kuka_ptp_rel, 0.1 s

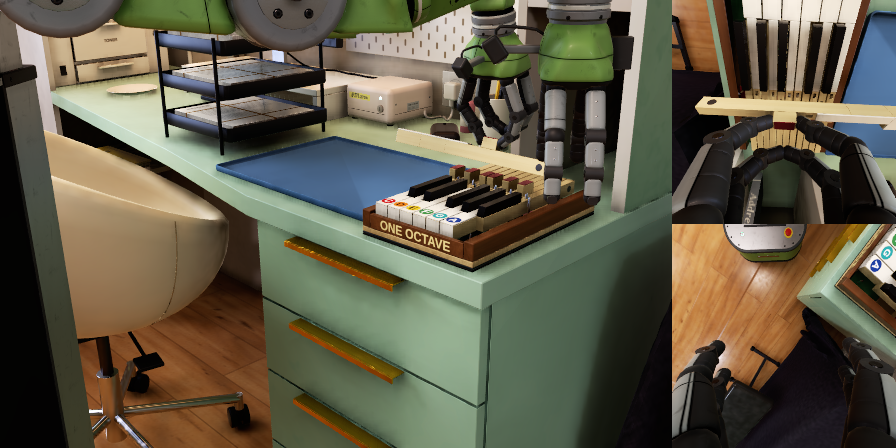R joints -32 29 41 38 128 137 70, 554 94 176, 0 0 -100, 0 100 0, 126, tips 18 -74 147, 18 74 147, -18 74 147, -18 -74 147. L joints 26 -14 76 45 37 -122 -20, 489 416 132, 9 13 -99, -82 57 0, 19, tips 18 18 146, 18 -18 146, -18 -5 140, -18 5 141. Torso joints 687. Base. Camera 472 -701 407, -19 92 -35, 98 19 -3

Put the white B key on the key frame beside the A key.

L: PTP_REL {A1 -1.45, A2 1.77, A3 -0.29, A4 -2.28, A5 -2.16, A6 0.40, A7 7.91}
L: GRIP(4.8)
